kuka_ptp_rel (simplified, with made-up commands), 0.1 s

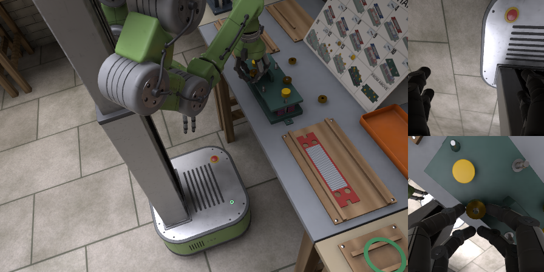R joints -37 -55 85 78 128 137 -149, 303 -29 881, 1 0 -100, 71 -71 1, 26, tips 20 -22 145, 18 20 146, -18 9 145, -18 -8 145. L joints -17 -39 14 72 17 -73 129, 66 215 525, -24 12 -96, -2 -99 -12, 126, tips 18 74 147, 18 -74 147, -18 -74 147, -18 74 147. Torso joints 715. Base. Camera 22 -769 1601, 7 62 -78, 94 -29 -15

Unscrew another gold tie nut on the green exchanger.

R: GRIP(40.8)
R: SET_index({index_x 0.0, index_y 1.4, index_z -0.1})
R: SET_middle({middle_x 0.0, middle_y 1.1, middle_z -0.3})
R: SET_ring({ring_x 0.0, ring_y -1.1, ring_z -0.3})
